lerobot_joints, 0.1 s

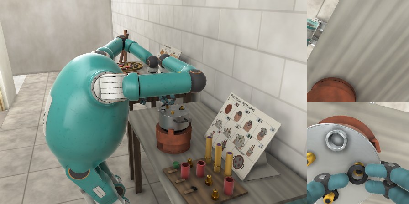R joints 103 30 -69 108 87 -94 -6, 378 44 237, 5 1 -100, -26 97 0, 20, tips 0 -20 129, 12 17 131, -12 16 130. L joints 97 84 -84 133 -91 76 101, 363 245 190, 0 2 -100, 87 50 1, 126, tips 0 95 132, 12 -93 134, -12 -93 134. Torso joints 443. Base. Camera -85 -1190 769, 28 89 -37, 95 -30 -2
{"right_j1.pos": 103.0, "right_j2.pos": 30.5, "right_j3.pos": -68.6, "right_j4.pos": 108.2, "right_j5.pos": 87.1, "right_j6.pos": -94.3, "right_j7.pos": -6.1, "right_grip.pos": 16, "right_thumb_x.pos": 0.0, "right_thumb_y.pos": -20.0, "right_thumb_z.pos": 129.3, "right_index_x.pos": 11.5, "right_index_y.pos": 17.0, "right_index_z.pos": 130.6, "right_middle_x.pos": -11.5, "right_middle_y.pos": 16.2, "right_middle_z.pos": 130.4, "left_j1.pos": 96.8, "left_j2.pos": 83.6, "left_j3.pos": -84.4, "left_j4.pos": 133.0, "left_j5.pos": -90.6, "left_j6.pos": 75.7, "left_j7.pos": 101.0, "left_grip.pos": 100, "left_thumb_x.pos": 0.0, "left_thumb_y.pos": 94.5, "left_thumb_z.pos": 132.0, "left_index_x.pos": 11.5, "left_index_y.pos": -92.7, "left_index_z.pos": 134.2, "left_middle_x.pos": -11.5, "left_middle_y.pos": -92.6, "left_middle_z.pos": 134.2, "t1.pos": 443.1, "forward.pos": 0.0, "left.pos": 0.0, "turn_left.pos": 0.0}

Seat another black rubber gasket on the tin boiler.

{"right_j1.pos": 102.8, "right_j2.pos": 30.5, "right_j3.pos": -68.7, "right_j4.pos": 108.5, "right_j5.pos": 86.8, "right_j6.pos": -94.1, "right_j7.pos": -6.0, "right_grip.pos": 13, "right_thumb_x.pos": 0.0, "right_thumb_y.pos": -18.7, "right_thumb_z.pos": 128.9, "right_index_x.pos": 11.5, "right_index_y.pos": 15.3, "right_index_z.pos": 130.2, "right_middle_x.pos": -11.5, "right_middle_y.pos": 15.5, "right_middle_z.pos": 130.4, "left_j1.pos": 96.8, "left_j2.pos": 83.7, "left_j3.pos": -84.4, "left_j4.pos": 133.0, "left_j5.pos": -90.6, "left_j6.pos": 75.6, "left_j7.pos": 101.0, "left_grip.pos": 100, "left_thumb_x.pos": 0.0, "left_thumb_y.pos": 95.2, "left_thumb_z.pos": 131.4, "left_index_x.pos": 11.5, "left_index_y.pos": -93.5, "left_index_z.pos": 134.1, "left_middle_x.pos": -11.5, "left_middle_y.pos": -93.6, "left_middle_z.pos": 134.0, "t1.pos": 443.2, "forward.pos": 0.0, "left.pos": -0.2, "turn_left.pos": 0.0}
